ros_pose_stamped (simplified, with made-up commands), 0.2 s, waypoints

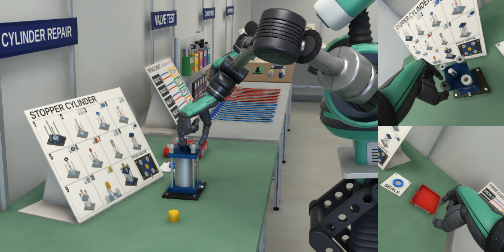R 447 -288 230, 0 0 -100, 100 -1 0, 23, tips 15 20 124, 15 73 125, 6 44 75, -10 40 66, -22 39 60. L 463 131 155, 0 0 -100, -97 -25 0, 17, tips 15 -24 124, 15 -70 125, 6 -43 69, -10 -42 60, -22 -40 54. Base. Camera 178 1563 525, 20 -96 -22, -98 -20 0
right_pose: {position: {x: 0.4467, y: -0.2881, z: 0.2303}, orientation: {x: -0.710, y: -0.704, z: -0.002, w: 0.001}}
right_gripper: {position: 0.0231}
right_thumb: {thumb_x: 0.0152, thumb_y: 0.0201, thumb_z: 0.1244}
right_index: {index_x: 0.0153, index_y: 0.0728, index_z: 0.1255}
right_middle: {middle_x: 0.0063, middle_y: 0.0436, middle_z: 0.0745}
right_ring: {ring_x: -0.0101, ring_y: 0.0400, ring_z: 0.0663}
right_little: {little_x: -0.0216, little_y: 0.0391, little_z: 0.0600}
left_pose: {position: {x: 0.4627, y: 0.1309, z: 0.1547}, orientation: {x: -0.791, y: 0.612, z: 0.001, w: 0.001}}
left_gripper: {position: 0.0173}
left_thumb: {thumb_x: 0.0149, thumb_y: -0.0242, thumb_z: 0.1243}
left_index: {index_x: 0.0154, index_y: -0.0696, index_z: 0.1254}
left_middle: {middle_x: 0.0062, middle_y: -0.0433, middle_z: 0.0689}
left_ring: {ring_x: -0.0103, ring_y: -0.0417, ring_z: 0.0597}
left_little: {little_x: -0.0219, little_y: -0.0403, little_z: 0.0543}
base: {forward: 0.0000, left: 0.0000, turn_left: 0.000}

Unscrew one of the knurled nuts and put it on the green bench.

right_pose: {position: {x: 0.4468, y: -0.2882, z: 0.2304}, orientation: {x: -0.714, y: -0.700, z: -0.001, w: 0.003}}
right_gripper: {position: 0.0226}
right_thumb: {thumb_x: 0.0152, thumb_y: 0.0195, thumb_z: 0.1243}
right_index: {index_x: 0.0153, index_y: 0.0722, index_z: 0.1252}
right_middle: {middle_x: 0.0069, middle_y: 0.0436, middle_z: 0.0741}
right_ring: {ring_x: -0.0102, ring_y: 0.0403, ring_z: 0.0659}
right_little: {little_x: -0.0214, little_y: 0.0391, little_z: 0.0601}
left_pose: {position: {x: 0.4625, y: 0.1318, z: 0.1546}, orientation: {x: -0.490, y: 0.872, z: 0.000, w: 0.000}}
left_gripper: {position: 0.0171}
left_thumb: {thumb_x: 0.0150, thumb_y: -0.0235, thumb_z: 0.1244}
left_index: {index_x: 0.0154, index_y: -0.0698, index_z: 0.1253}
left_middle: {middle_x: 0.0062, middle_y: -0.0433, middle_z: 0.0739}
left_ring: {ring_x: -0.0103, ring_y: -0.0410, ring_z: 0.0636}
left_little: {little_x: -0.0219, little_y: -0.0403, little_z: 0.0573}
base: {forward: 0.0000, left: -0.0003, turn_left: 0.000}
